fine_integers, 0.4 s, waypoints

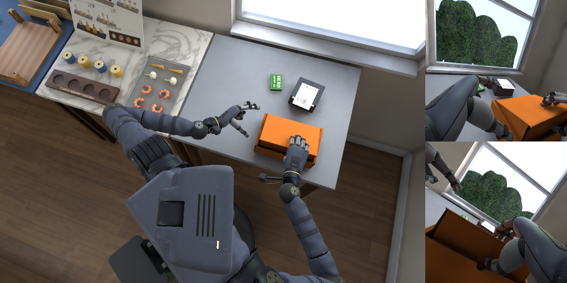R 509 32 954, 51 40 -76, 66 39 64, 49, tips 15 14 124, 21 77 125, 4 78 125, -12 77 122, -28 73 109. L 452 203 992, 55 -64 -54, -84 -45 -31, 96, tips 15 12 123, 24 -106 124, 7 -106 126, -10 -40 66, -22 -39 59. Base. Camera 94 -93 2010, 17 31 -94, 77 -64 -7
50867,3213,95378,13145,23835,9186,4875,1488,1359,12409,2106,7675,12514,411,7793,12542,-1229,7706,12173,-2784,7330,10915,45158,20301,99179,20903,-14971,13653,9600,1493,1210,12304,2412,-10555,12399,665,-10637,12556,-1000,-4035,6579,-2154,-3903,5939,0,0,0

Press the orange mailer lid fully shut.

50820,3172,95351,13404,24238,8578,5115,1490,1179,12408,2107,7833,12518,411,7946,12544,-1229,7906,12173,-2784,7530,10915,45203,20317,99155,20906,-14969,13645,9590,1496,1218,12335,2418,-10559,12396,660,-10617,12559,-1004,-4050,6569,-2156,-3912,5943,0,4,0
